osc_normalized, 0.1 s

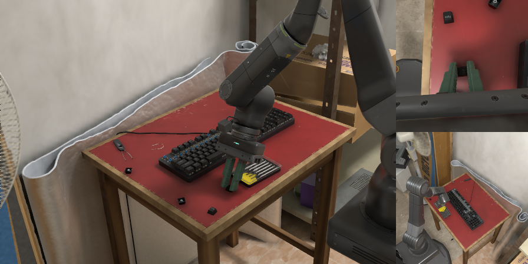R 394 214 18, -4 48 -88, 100 10 1, 16. Base. Camera -246 918 710, 63 -60 -49, -71 -71 -5

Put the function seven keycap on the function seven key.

[0.006, -0.006, 0.026, 0.000, 0.000, 0.000, 0.76, 0.000, 0.000, 0.000]
